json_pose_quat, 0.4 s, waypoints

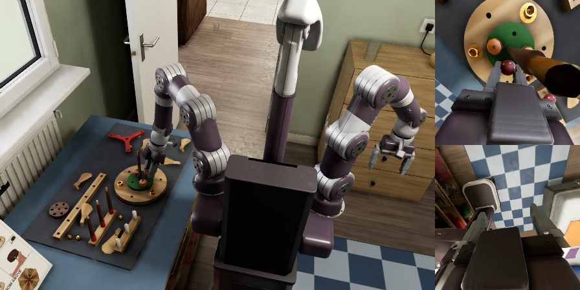R 238 -376 312, 0 0 -100, 0 -100 0, 94. L 225 503 76, -22 23 -95, 73 68 -1, 29. Base. Camera -796 49 1166, 75 13 -65, 21 -98 5
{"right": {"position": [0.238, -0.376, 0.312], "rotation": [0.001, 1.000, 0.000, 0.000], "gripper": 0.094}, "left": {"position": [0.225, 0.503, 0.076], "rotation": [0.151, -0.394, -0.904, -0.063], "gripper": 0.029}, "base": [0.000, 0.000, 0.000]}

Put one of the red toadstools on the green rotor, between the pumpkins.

{"right": {"position": [0.238, -0.375, 0.312], "rotation": [0.001, 1.000, 0.000, -0.001]}, "left": {"position": [0.225, 0.504, 0.077], "rotation": [0.150, -0.394, -0.904, -0.061], "gripper": 0.044}}
